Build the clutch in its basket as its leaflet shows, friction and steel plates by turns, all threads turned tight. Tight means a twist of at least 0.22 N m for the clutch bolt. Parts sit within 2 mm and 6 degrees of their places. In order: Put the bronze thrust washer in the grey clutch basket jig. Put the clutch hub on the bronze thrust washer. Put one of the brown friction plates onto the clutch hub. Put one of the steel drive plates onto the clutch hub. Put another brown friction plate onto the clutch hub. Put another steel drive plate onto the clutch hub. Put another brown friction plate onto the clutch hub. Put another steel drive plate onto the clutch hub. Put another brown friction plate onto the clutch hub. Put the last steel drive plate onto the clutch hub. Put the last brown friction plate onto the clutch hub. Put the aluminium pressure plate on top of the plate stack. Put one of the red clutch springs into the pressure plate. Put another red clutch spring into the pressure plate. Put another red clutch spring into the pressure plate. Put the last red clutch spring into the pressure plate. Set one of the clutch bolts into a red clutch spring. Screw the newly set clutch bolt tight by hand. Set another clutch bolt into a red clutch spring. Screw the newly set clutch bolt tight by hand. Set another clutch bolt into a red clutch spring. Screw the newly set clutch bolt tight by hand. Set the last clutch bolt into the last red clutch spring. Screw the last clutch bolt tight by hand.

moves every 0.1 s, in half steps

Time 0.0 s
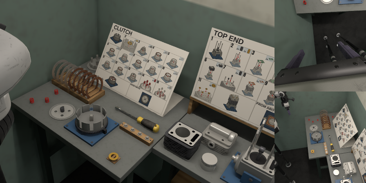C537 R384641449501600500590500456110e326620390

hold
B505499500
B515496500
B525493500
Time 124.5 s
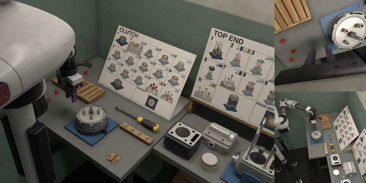C537 R441691486500600500572500430030e358632455

R401528567500514500500
R403528566500514500500e468510448
R405530564500512503500e476506458
R410532561500512503500e482506467
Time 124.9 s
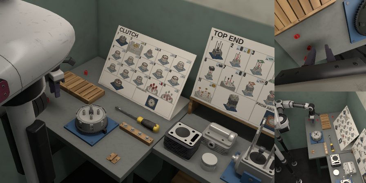C537 R421697499500600500565500424030e351633444

R429536548500510500500e487512476
R450536535500508500500e494510488
R473528520e500510497
R489522509
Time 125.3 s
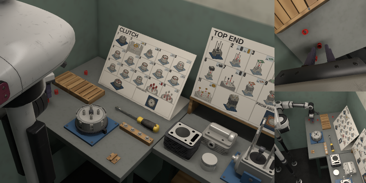C537 R412704505500600499561499421030e350636441

hold
R500504500
hold
hold
R498506499
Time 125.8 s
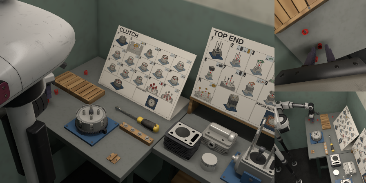C537 R412705505500600500561500421030e350637441

R497514498
R494524498503500500500
R494528498
R497524500
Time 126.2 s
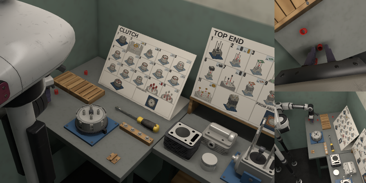C537 R411709505500600501561500421030e350639439

R500516500
R500508500
hold
R500500500
R500500500500500500470
hold
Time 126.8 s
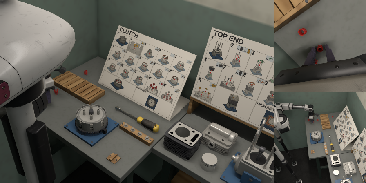C537 R411711505500600501561501421030e350640439

hold
hold
hold
hold
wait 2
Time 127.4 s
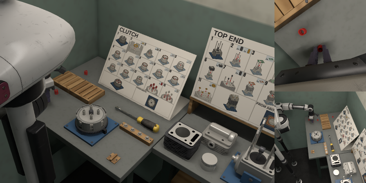C537 R411711505500600501561501421016e350640439

R501494498
R505484496
R515472489
R529466477
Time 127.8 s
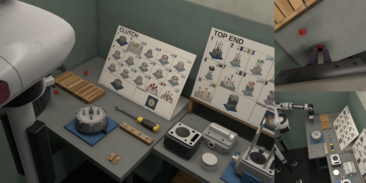C537 R412708504500600501561500421016e350639439

R550460462e505476513
R566458449
R578458440497500500500
R581460435
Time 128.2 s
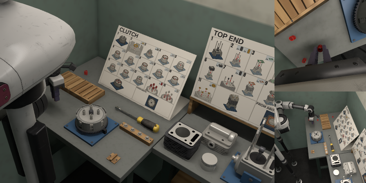C537 R427698493500600500561500421016e351635443

R585462433
R585462433e529484548
R587460434e540482558
R584462435e546480563
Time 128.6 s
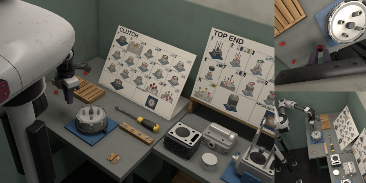C537 R444690479500600500561500421016e357632452

R581466438
R572474444
R555484458
R538498471
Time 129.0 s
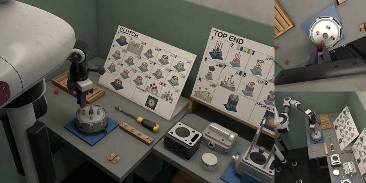C537 R458686469500600500561500421016e367630464

R519506484
R509510494
hold
hold
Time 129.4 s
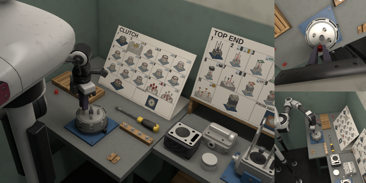C537 R460687468500600500561500421016e369631467

hold
R499502502
R498508503
R498516503
R499520502
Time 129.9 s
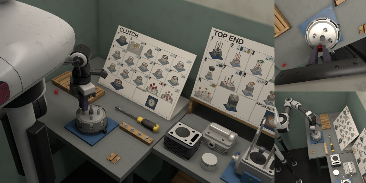C537 R459689468500600500561500421016e369631466

R500524500502500501500
R500522500
R500518500
R500512500
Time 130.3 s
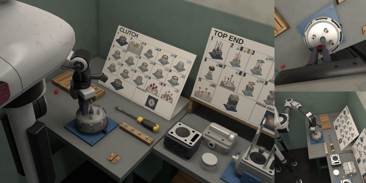C537 R459693468500600500561500421015e369634467

hold
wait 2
R500502500500500500510
R500502500500500500506
hold
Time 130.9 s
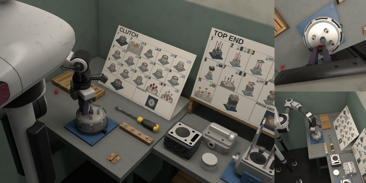C537 R459694468500600500561501421016e369634466

hold
hold
hold
hold
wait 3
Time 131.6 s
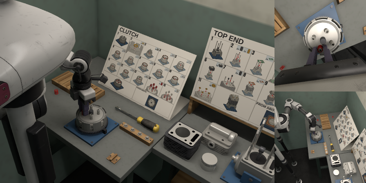C537 R459694468500600500561500421021e369634466

R500488500
R499476502500500500509
R491464513
R481462526e482476484
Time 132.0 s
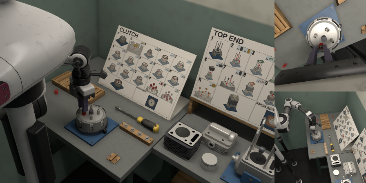C537 R458689470500600500561500421022e369632466

R463476548e469480471
R449494567
R438512583
R432522591
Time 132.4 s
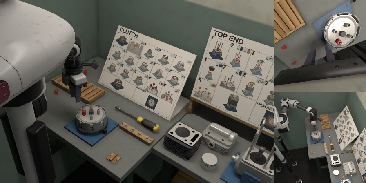C537 R447688484500600500561500421030e362631459

R430528595500500500500e474514467
R428528596e479508475
R428528596e489506485
R428530596e491514489
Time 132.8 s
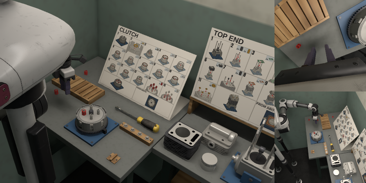C537 R434694501500600499561500421030e358633454

R431528593e496510495
R435532584e502514501
R448534569e507516507
R465534552e505512506
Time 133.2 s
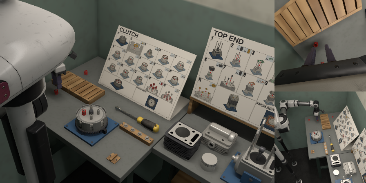C537 R420701519500600499561500421030e358636454

R483530527
R492522511
R498512503501500498500
hold
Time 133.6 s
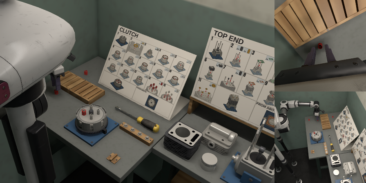C537 R418705521500600500561500421030e359638454

R500500500500500500500
hold
hold
R500506500
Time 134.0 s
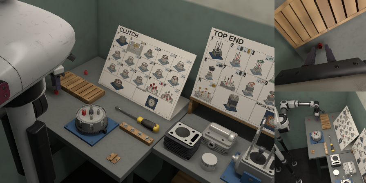C537 R418705521500600500561500421030e359638454

R498514499
R497524498
R495528497
R497524498
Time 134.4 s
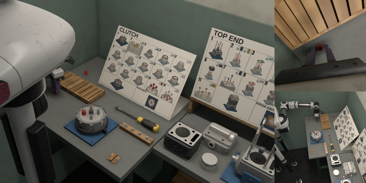C537 R418709521500600500561500421030e359640454

R498514499
R500506500
hold
hold
R500500500500500500470
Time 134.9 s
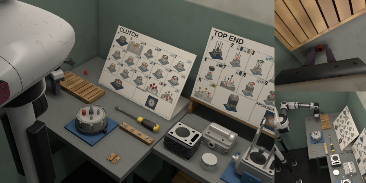C537 R418711521500600500561500421030e359641454

hold
hold
hold
hold
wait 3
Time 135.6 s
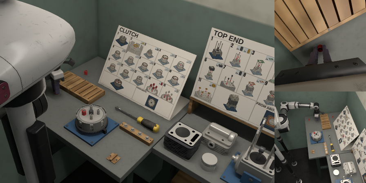C537 R418711521500600500561500421016e359641454

R501494498
R505484496500498500500
R516472484500494500500
R530464472500490500500e497478500
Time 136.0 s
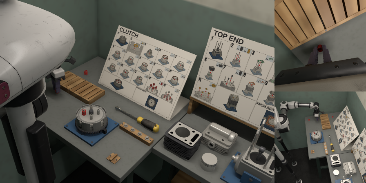C537 R420707519500600500563500423016e358640454

R549460452500484500500
R565458436500480500500
R577460427500476500500
R579460424499474502500e515488520
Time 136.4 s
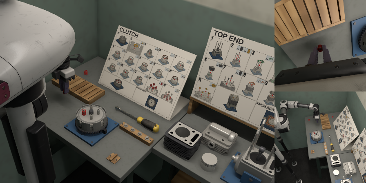C537 R433698506500600501574501433016e359637455

R582462421497474500500e522486528
R582462421498474499500e524482532
R582464421498474499500
R580462422498474499500
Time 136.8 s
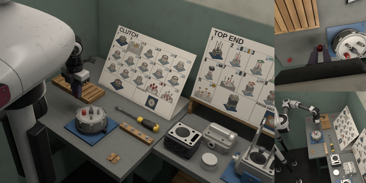C537 R448692492500600500584500446016e364634461

R578464426498476499500
R572472431500478500500
R557484448500482500500
R538498464498488499500
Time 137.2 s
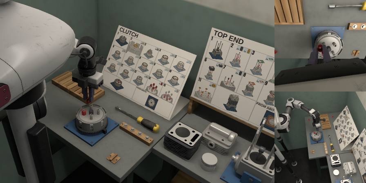C537 R464686478500600500592500460016e373632470

R521506481498494499500
R507508493
R503506500
R500504500
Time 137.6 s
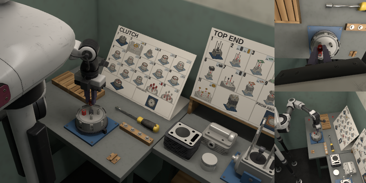C537 R465687476500600500592500462016e375633472

hold
hold
R499506502500498500500
R500514503
R500522503
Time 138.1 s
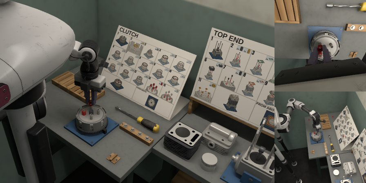C537 R465688476500600500593500463016e375634472

R502528501
R500526500
R500520500
R500510500
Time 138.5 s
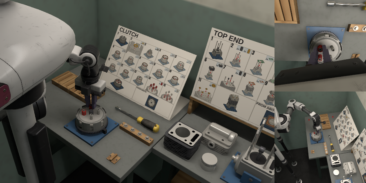C537 R465693476500600500593500463015e375636472

hold
hold
R500502500500500500510
R500502500500500500506
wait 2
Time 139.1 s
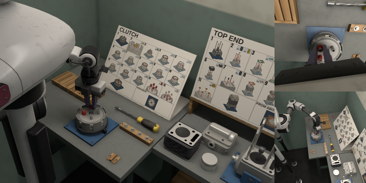C537 R465694476500600500593500463021e375637472

hold
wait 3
R500490500
R499478502500500500509
R489466505
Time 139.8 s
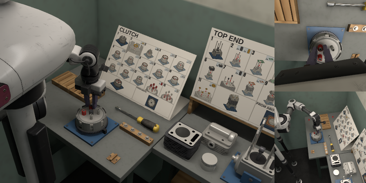C537 R465692476500600500593500463021e375636472

R473462510
R449472520
R429488528e441490445
R409506534e432500429
